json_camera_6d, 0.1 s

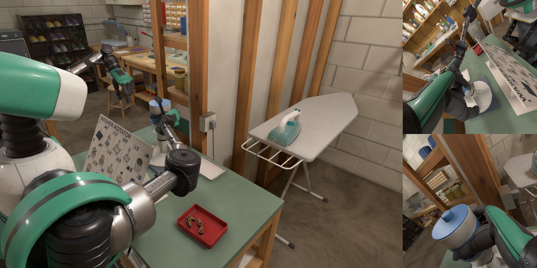R -183 -92 1134, -59 -5 80, 77 -33 55, 91, tips 22 -9 124, 24 97 125, 6 97 125, -12 97 121, -28 90 108. L -362 -163 1108, -1 86 50, -78 -32 54, 28, tips 16 -17 124, 15 -76 125, 6 -43 74, -10 -40 66, -21 -39 60. Base. Camera 738, 0 -87 -50
{"right": {"position": [-0.183, -0.092, 1.134], "rotation": [-0.242, -0.942, -0.234, 0.767, -0.333, 0.548], "gripper": 0.091, "thumb": [0.022, -0.009, 0.124], "index": [0.024, 0.097, 0.125], "middle": [0.006, 0.097, 0.125], "ring": [-0.012, 0.097, 0.121], "little": [-0.028, 0.090, 0.108]}, "left": {"position": [-0.362, -0.163, 1.108], "rotation": [-0.625, 0.390, -0.676, -0.781, -0.318, 0.538], "gripper": 0.028, "thumb": [0.016, -0.017, 0.124], "index": [0.015, -0.076, 0.125], "middle": [0.006, -0.043, 0.074], "ring": [-0.010, -0.040, 0.066], "little": [-0.021, -0.039, 0.060]}, "base": [0.000, 0.000, 0.000]}

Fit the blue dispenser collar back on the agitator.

{"right": {"position": [-0.184, -0.090, 1.139], "rotation": [-0.230, -0.950, -0.211, 0.772, -0.310, 0.556], "gripper": 0.076, "thumb": [0.017, 0.038, 0.125], "index": [0.020, 0.070, 0.125], "middle": [0.004, 0.080, 0.124], "ring": [-0.013, 0.091, 0.122], "little": [-0.028, 0.090, 0.108]}, "left": {"position": [-0.362, -0.164, 1.112], "rotation": [-0.625, 0.388, -0.677, -0.781, -0.317, 0.539], "gripper": 0.028, "thumb": [0.015, -0.017, 0.124], "index": [0.015, -0.075, 0.125], "middle": [0.006, -0.044, 0.074], "ring": [-0.010, -0.040, 0.066], "little": [-0.021, -0.039, 0.060]}, "base": [0.000, 0.000, 0.000]}
